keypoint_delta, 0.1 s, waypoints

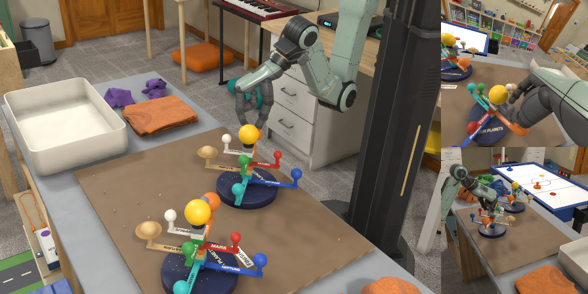R 83 588 1061, 1 97 -26, -100 0 -3, 5, tips 16 39 148, 27 72 150, 8 54 76, -13 51 67. Base. Camera 1543, 0 53 85, 100 0 0

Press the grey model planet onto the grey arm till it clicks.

R500501499511499501490499499t502492500i496508500m500498508r500497507 B500500500
